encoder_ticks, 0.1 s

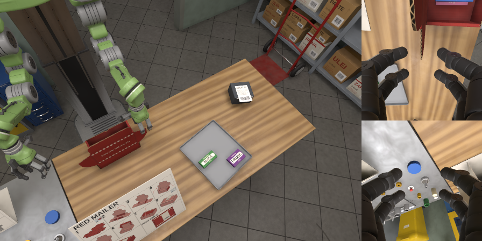R joints 13 -10 86 53 53 -137 -21, 569 -303 1082, 35 -7 -93, 47 88 11, 53, tips 19 -34 147, 18 34 146, -18 34 147, -18 -35 146. L joints -4 15 83 21 63 -152 68, 591 165 1081, 7 0 -100, -100 -2 -7, 40, tips 18 28 146, 18 -28 146, -18 -28 147, -18 28 146. Torso joints 741. Base. Camera 1058 38 2009, -38 28 -88, 53 85 4
2191,1938,3024,2647,2647,487,1806,53,19,-34,147,18,34,146,-18,34,147,-18,-35,146,2005,2214,2990,2285,2765,320,2822,40,18,28,146,18,-28,146,-18,-28,147,-18,28,146,741,0,0,2048

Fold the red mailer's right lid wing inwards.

2190,2001,3019,2556,2708,441,1932,53,19,-35,147,18,35,146,-18,35,147,-18,-35,146,1942,2235,2978,2267,2741,346,2861,41,18,28,146,18,-28,146,-18,-28,147,-18,28,146,741,0,0,2048
